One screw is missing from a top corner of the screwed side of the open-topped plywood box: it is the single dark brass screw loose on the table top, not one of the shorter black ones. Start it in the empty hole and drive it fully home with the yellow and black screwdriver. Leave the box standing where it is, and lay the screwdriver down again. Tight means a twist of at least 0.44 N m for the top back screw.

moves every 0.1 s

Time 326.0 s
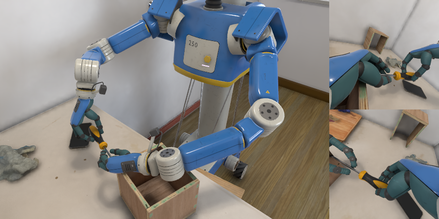C536 R440645409545589500423539449023t515526624i524563625m507565624e431610504 L456646388447538576583501556009t515465624i524441625m506440625e576618398

R498502494518500474500
R500502495517500476500
R502500496510500484500
R503499497504500493500
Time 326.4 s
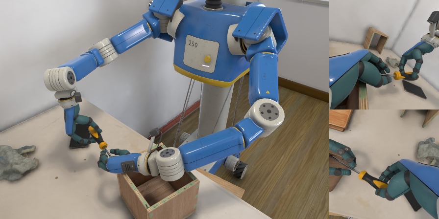C536 R439645409570570516440569461023t515526624i524563625m507565624e437606492 L456646388447538576583501556009t515465624i524441625m506440625e576618398

R503499498
hold
hold
R502499497499500500500 Lt500495500i500505500m500505500
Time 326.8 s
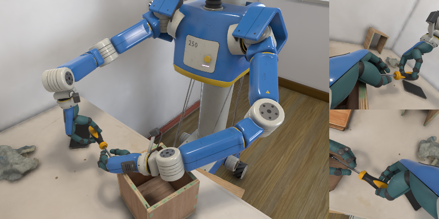C536 R439645409570569517440570461023t515526624i524563625m507565624e437605492 L456646388447538576583501556009t515465624i524441626m506441626e576618398

R502499497498500502500
R502499497498499503500t509541481 Lt500495500i500506500m500506500
R503499498498499503500 Lt500495500i500505500m500506500
R503499498499500502500 Lt501497499i500502499m500501499
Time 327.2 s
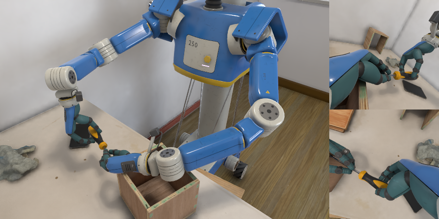C536 R439645409567573515437566458023t515526624i524563625m507565624e436606493 L456646388447538576583501556000t515460625i524447626m506448626e576618398

Lt501494497i499503498m500501498
Lm500501498
Lt501492498i499504499m500504499
hold
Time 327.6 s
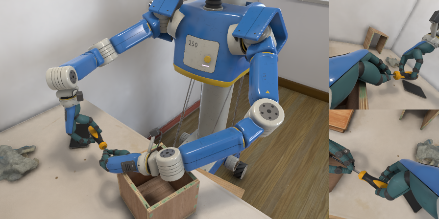C536 R439645409567573515437566459023t515526624i524563625m507565625e436606494 L456646388448538576583501556000t515459624i524449625m506448625e575618398

R503498498495500507500t504522493i498490497m499491497
R505497500487499519500t500499500i500499500m500499500
R507496502480499528500t500498500i500502500m500502500
R507497502478499531500t501496500i500504500m500504500e485509536
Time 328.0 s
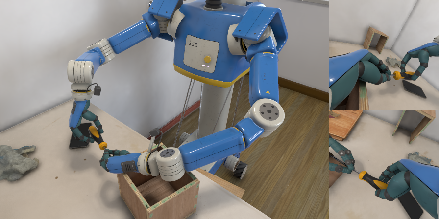C536 R440645409543590499423536448028t515524624i524565625m507567625e432609502 L456646388448538576583501556000t515459625i524450625m507448625e576618398

R506498502477499531500t501491500i500511500m500510500
R505500503477499531500t500490500i500513500m500512500
R505501504477499532500t500495500i500508500m500506500
R505502504478499532500
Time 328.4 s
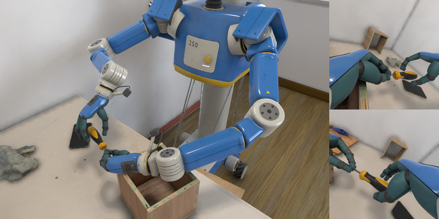C536 R440645409501595468420482444047t515515624i524577625m507578625e429614514 L456646388448538576583501556000t515459624i524450625m507448625e575618398

R504502503478500532500t500501500m499499500
R503503503477500531500t500501500e507522515
R503503503477500531500
R502504503478500532500
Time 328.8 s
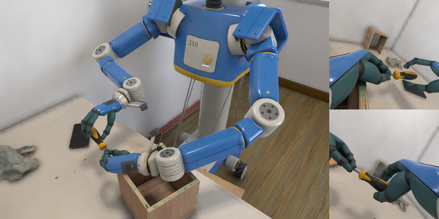C536 R441645409463571441439433457046t515516624i524577625m506577625e431623521 L456646388448538576583501556000t515459624i524450625m507448625e575618398

R502505503478500532500e513523504
R501506502478500532500e513520498
R501505501482500526500e511515495
R501503499490500513500e507508495
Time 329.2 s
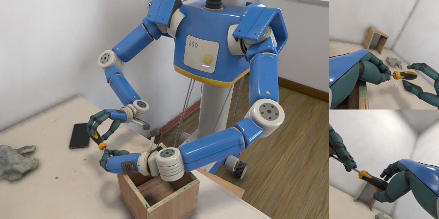C536 R441646410442534426471407480046t515516624i524577625m506577625e436632522 L456646388448538576583501556000t515459624i524450625m507448625e575618398

R500500499497500504500
hold
hold
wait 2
R499500499
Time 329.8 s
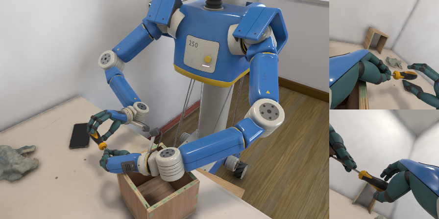C536 R441646410442533425472406480046t515516624i524577625m506577625e437632521 L456646388448538576583501556000t515459624i524450625m507448625e575618398

R498500498
hold
hold
hold
R501500501500501500500t500505500i499495500m500495500
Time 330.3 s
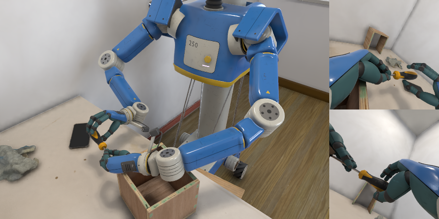C536 R440646409442533425472406480046t515516624i524577625m506577625e437632521 L456646388448538576583502556000t515459624i524450625m507448625e575618398

R502500501500502500500
R502500501t500505500i500495500m500495500
Rt500504500i500495500m500495500
Rt500504500i500495500m500495500
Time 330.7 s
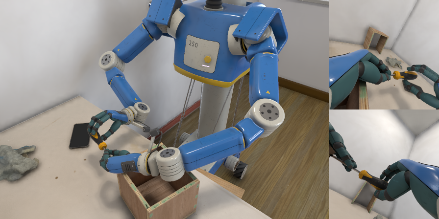C536 R441646410441533426472406481034t515522624i524571625m506571625e437633521 L456646388448538576583502556000t515459624i524450625m507448625e575618398

Rt500504500i500495500m500495500
Rt499500500i500495500m500495500
Rt500499500i500495500m500500499
Rt500508498i499497499m500496498
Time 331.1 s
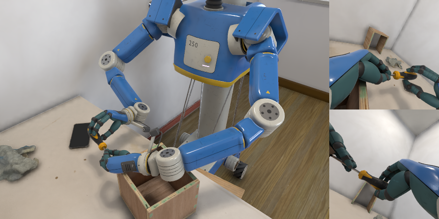C536 R441646410441533426472406481030t515522625i524566626m506567626e437633521 L456646388448538576583502556000t515458624i523451625m507448626e575618398

R501499499t502525493i499491497m500490496 Lt501495498i500500499m500502498
R502499497501500499500t504538485i498484494m499483493 Lt500500499i500496500m500499499
R502498496503500496500t504540483i497481493m499481492 Lt500505500i501492501m500495500
R502497496506500491500t505539483m499480492 Lt500507500i501492501m500494500
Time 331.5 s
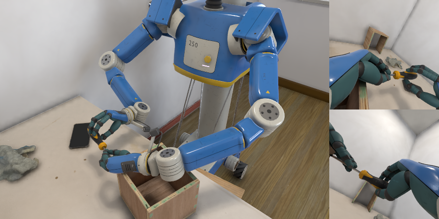C536 R441646409441535427469407480025t514526624i524565625m506567625e437632521 L456646388448538576583501556000t515460624i524447625m507446625e575618398

R501497497509500487500 Li500493500m500494500
R501496497510500486500 Li500497500m500497500
R501497497508499489500
R502498498505499493500
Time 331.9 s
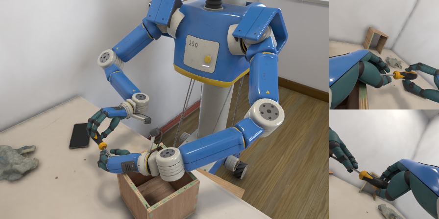C536 R441646409448553432454416469025t513525624i523564625m505566625e436631522 L456646388447538576583501556010t515465624i524441625m507440625e575618398

hold
R502500498501500499500
Lm500501500
R502500498501500498500e498496497
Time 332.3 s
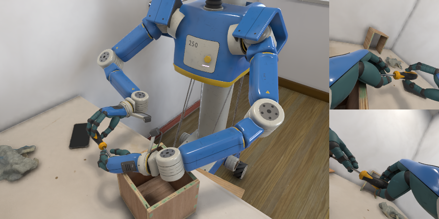C536 R441646409450555433453418468025t513525624i523564625m505566625e436631522 L456646388447538576583501556010t515466624i524441625m507441625e575618398

R501498497506500492500t507540482m500482492
R500497497510500486500
R500496497513500482500
R500497497513500482500
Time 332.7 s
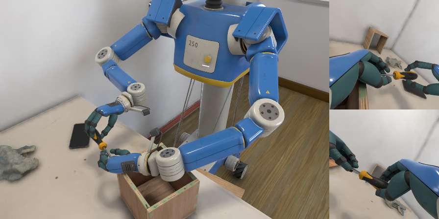C536 R441645409461571442439433459025t514525624i523564625m506566625e434627521 L456646388447538576583501556010t515466624i524441625m507441625e575618398

R501497497509499488500
hold
hold
hold
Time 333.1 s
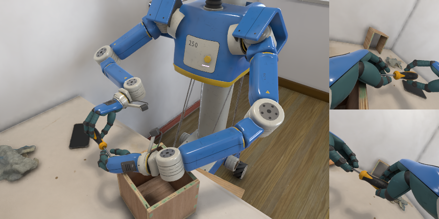C536 R441645409466577445435439455025t513525624i523564625m506566625e433626520 L456646388447538576583501556010t515466624i524441625m507441625e575618398

R501499497505500493500e497493495
R500498497509500487500t508541482
R500498497507500489500
hold
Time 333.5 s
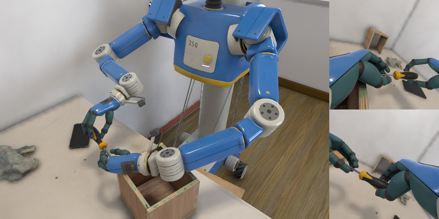C536 R441645409475584451428450451025t513525624i523564624m506565624e432623519 L456646388447538576583501556010t515466624i524441625m507441625e575618398

hold
R502499498
hold
R501499498503500496500
R500499497507500491500
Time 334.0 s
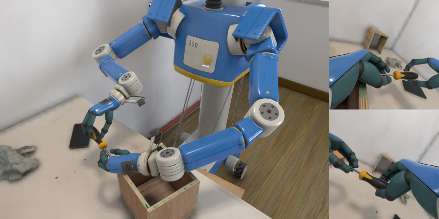C536 R441645409477585453427453451025t513524624i523564624m506565624e432623519 L456646388447538576583501556010t515466624i524441625m507441625e575618398

R500499497508500489500
hold
Rt510542481i498483494m499484494
hold
hold
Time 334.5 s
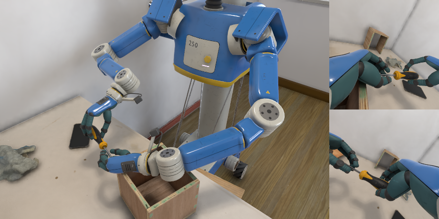C536 R441645409484589457424461448024t513525624i523564624m506564624e431622518 L456646388447538576583501556010t515466624i524441625m507441625e575618398

R500498497505500493500
R500498497508500488500e497489492
R500497497507500490500
hold
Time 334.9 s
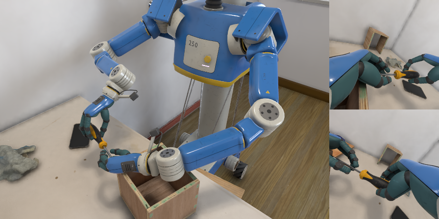C536 R441645409493593464420473446022t513527624i523564624m506564624e430619516 L456646388447538576583501556010t515466624i524441625m507441625e575618398

hold
hold
R501502498499500501500 Lt500496500i500505500m500505500
R501505499498500503500t503517492i498484494m499489496
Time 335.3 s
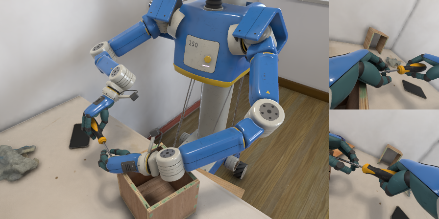C536 R441646408492593463421472446000t519552615i522558623m505549619e430619516 L456646388447538576583501556006t515464624i524443626m507444625e575618398

R501505500497500504500t500511495i499485495m500495499 Lt500496500i499505500m500505500
R501502500498500503500t499506498i500488497m500500501 Lt500496500i499505500m500505500
R500501500499500502500t500503500i500491498m501503503 Lt500496500i500505500
R500500499t500501501i499493499m501504503 Lt500496500i500501500
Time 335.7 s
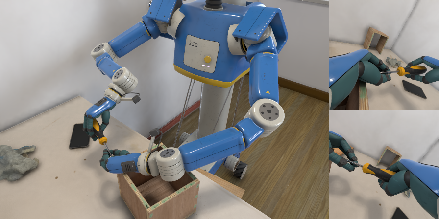C536 R441647409489591461422468447000t518549618i524556624m506548620e431620517 L456646388447538576583501556000t515460624i524447626m507449626e575618398

Rt500503500m500502502 Lt500499499i499503498m500501499
R500499499t500505498i498492497m500500501 Lt500496498i499504498m499503498
Rt500506498i498491497 Lt500496498
R501498500497500504500t500503499i499496499 Lt500498499m500502499
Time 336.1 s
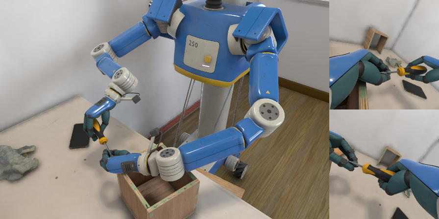C536 R441646408489591461422467447000t518549619i524556625m506548621e431620517 L456646388447538576583501556000t515458623i524448625m506450625e575618398

R501497501493500511500t501500500i501500500m500501500
R502497502489500516500t500498500i500502500m500503500
R502499502488500518500t500496500i500504499m500506500 Lm500501500
R502502503487500518500t498485502i500510499m501514502
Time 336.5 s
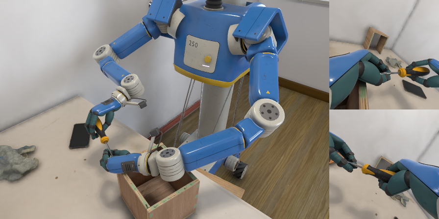C536 R441645409469579447432443454000t518546619i524560625m506551621e432624519 L456646388447538576583501556000t515459624i524449625m507450625e575618398

R501503503487500518500t497469504i500518500m501521503e505512508
R501503503487499518500t497471504m501521504 Lt501495499i499503500m499503499
R500503502487499518500t499484503m500514503
R501502501490499514500m500507501 Li499503499
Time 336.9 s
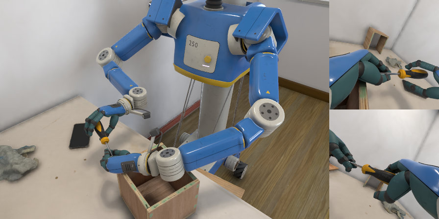C536 R441646410453559434449421466044t515517624i524577625m507574625e434629522 L456646388448538576583502556000t515459624i524450626m506450625e575618398

Rm500503500 Lt501494498
Rt500501500 Li499503499
Lm500503499
hold
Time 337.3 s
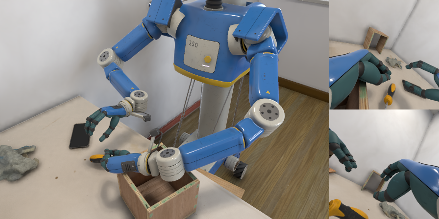C536 R441646410451555433452418467044t515517624i524577625m507576625e435630523 L456646388447538576583501556000t515458624i523450626m506450625e575618398

hold
hold
hold
hold
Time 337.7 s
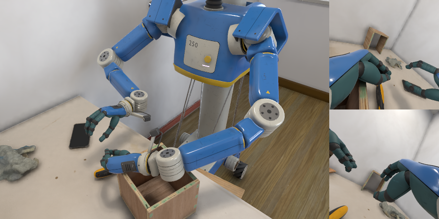C536 R441646410451556433452418467044t515517624i524577625m507576625e435630523 L456646388447538576583501556000t515458624i523450626m506451625e575618398

hold
Lt500497499i500502499m500501499
hold
R500501499502498500500t500497500i500502500m500503500 L501502502t500498499i500500499m500499499
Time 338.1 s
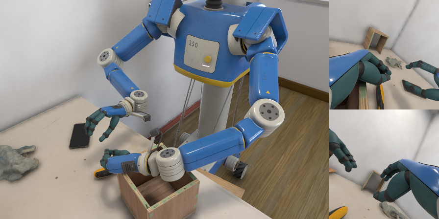C536 R441646410451556433452418467044t515517624i524577625m507577625e435630523 L456646388448538576583501556000t515459624i524450625m506450625e575618398

R500502498506492499500e489486505 L501494502t500505500i501491501m501493500
R500504497510487498500 L500483500503500501500t500513501i501487502m500485501
R500504498511484497500 L498471496501500500500t500516501i500483500m500483501
R501503499511484497500 L495466492498499498500
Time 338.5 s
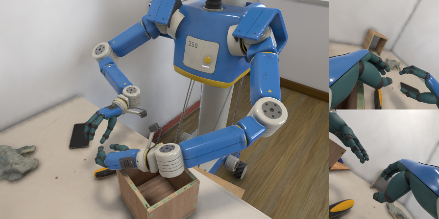C536 R441648408465566433458425449049t515515624i524579625m507579625e430624526 L455638386448537577583500556022t515472624i524435626m506434626e576615397

R501503499511484497500 L491472488495499496500
R500504497511484497500 L489480484494500496500
R500505497511484497500e488470502 L490488485494500496500e481480498
R500504497511484497500 L494492490495500497500t500501500
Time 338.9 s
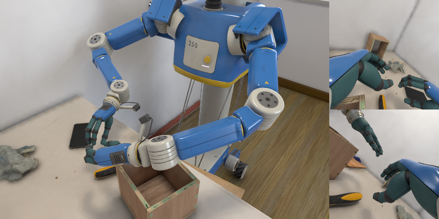C536 R442651407482577439469436429049t515515624i524579625m507579625e425613529 L451632380450546573582500557029t515475624i524431625m506431626e571606395

R501503497512485497500 L498494496
R501504497512485497500
R501503497511485497500
R501504497511484497500
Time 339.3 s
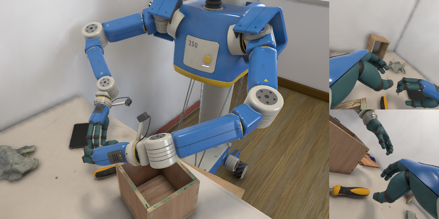C536 R442653406498587450483450415049t515515624i524579625m507579625e421600527 L451631380450547573583500556029t515476624i524431625m506431626e569604394

R501504496511484497500
R502505495511484497500
R502505496511485497500
R503505495512485497500
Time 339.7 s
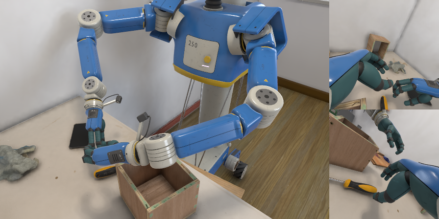C536 R443656405511593465502464407049t515515624i524579625m507579625e421584517 L451631380450547573582500557029t515476624i524431625m506431626e569604394

R502505495512485497500
R502505494511484497500
R502506495511485498500
R503508493512485498500
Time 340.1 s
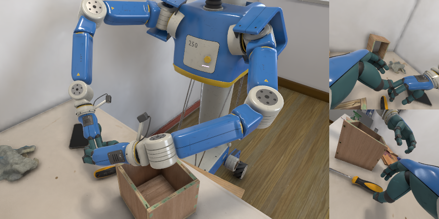C536 R444659403521596483522479405049t515515624i524579625m507579625e430567499 L451631380450547573582500557029t515476624i524431625m506431626e570604394

R505511491512485498500
R507513489510487498500e523518463
R510515488506492499500e513526478
R510515489503497499500e508525487
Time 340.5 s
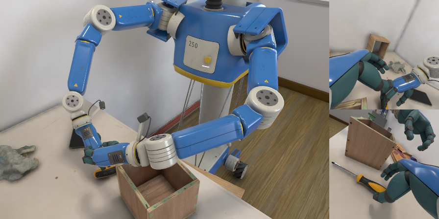C536 R447665398524597499536490407049t515515624i524579625m507579625e439571485 L451631379450547573582500557029t515476624i524431625m506431626e570604394

R509512491e505522490
R506508494e504515494
hold
R501500500
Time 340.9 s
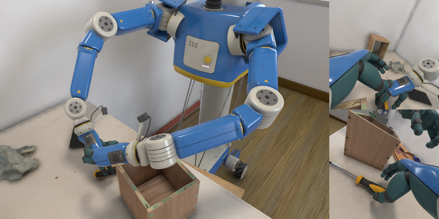C536 R449669395525597499536490407049t515515624i524579625m507579625e441576482 L451631380450547573582500557029t515476624i524431625m506431626e570604394

hold
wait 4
R500498502
hold
R501497502
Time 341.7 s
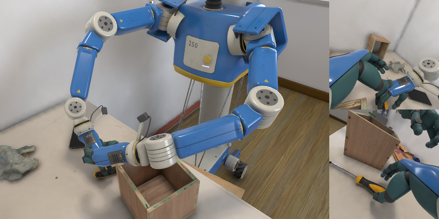C536 R449668396525597499536490407049t515515624i524579625m507579625e441576482 L451631380450547573582500557029t515476624i524431625m506431626e570604394

hold
hold
R501507501500499500500
R502514500499498500500
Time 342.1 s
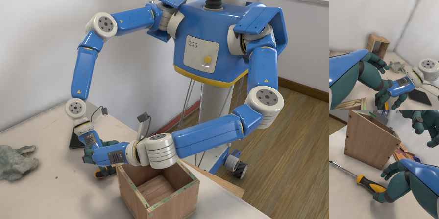C536 R450670396525597499537490408049t515515624i524579625m507579625e441577482 L451631380450547573582500557029t515476624i524431625m506431626e570604394

R503517500499498500500
R503513499500498500500
R502507500
hold
